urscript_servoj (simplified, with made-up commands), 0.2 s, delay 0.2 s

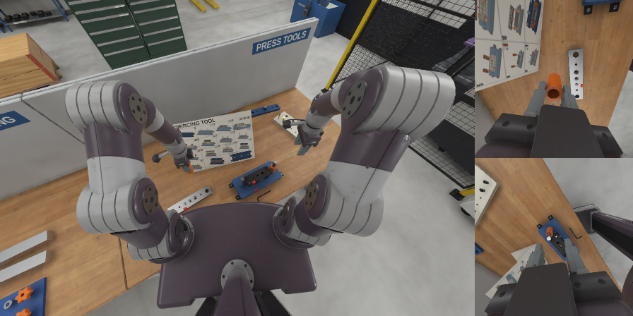R joints 20 1 25 111 0 42 72, 356 -299 314, 0 -1 -100, -100 4 0, 43. L joints 1 14 31 114 -2 20 -80, 369 197 208, 1 1 -100, -99 -15 -1, 33. Torso joints 856. Base. Camera 9 -6 866, 50 -4 -86, -9 -100 0
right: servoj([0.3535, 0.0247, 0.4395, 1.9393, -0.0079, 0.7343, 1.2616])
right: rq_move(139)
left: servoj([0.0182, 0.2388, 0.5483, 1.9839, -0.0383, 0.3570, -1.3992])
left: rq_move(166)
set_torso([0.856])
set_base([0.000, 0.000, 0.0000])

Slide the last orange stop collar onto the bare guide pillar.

right: servoj([0.3542, 0.0251, 0.4397, 1.9390, -0.0061, 0.7335, 1.2595])
left: servoj([-0.4061, 0.1467, 0.5914, 2.1109, -0.0141, 0.2869, -0.9989])
left: rq_move(255)
set_base([0.000, 0.000, -0.0004])
